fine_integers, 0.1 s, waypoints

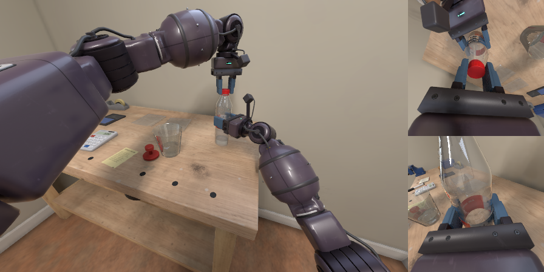R 836 133 112, 49 87 -2, 87 -49 -1, 55. L 836 130 228, 0 -2 -100, -47 88 -2, 31. Camera 317 30 337, 82 29 -50, 33 -94 0
83584,13285,11207,-15908,-9302,-15561,5463,83570,13045,22795,7569,-30397,326,3101

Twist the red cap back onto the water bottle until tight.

83619,13231,11223,-15777,-9393,-15666,4909,83535,13057,22711,3546,-31022,324,0
